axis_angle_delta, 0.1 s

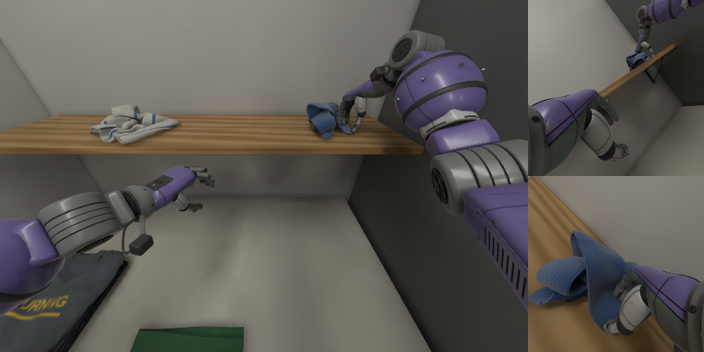R 650 -267 1269, 6 2 -100, 94 32 7, 46, tips 15 16 124, 21 78 126, 4 77 125, -13 77 121. L 436 151 1161, 54 -28 -79, -70 38 -61, 46, tips 15 -16 124, 21 -77 125, 4 -77 126, -13 -78 122. Base. Head 0 34. Camera 93 0 1451, 83 0 -56, 0 -100 0

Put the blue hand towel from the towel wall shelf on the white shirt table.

right position: 0.0 0.0 -0.2; rotation: 0.32 -0.95 -0.04 0.1; gripper: 4.7; thumb: 0.0 -0.1 0.0; index: 0.0 0.0 0.0; ring: 0.0 -0.1 0.0
left position: 0.0 0.0 0.0; rotation: 0.51 0.86 -0.04 0.1; gripper: 4.7; thumb: 0.0 0.0 0.0; index: 0.0 0.0 0.0; middle: 0.0 0.0 -0.1
base: 0.0 0.0 0.0
head: -0.1 0.0
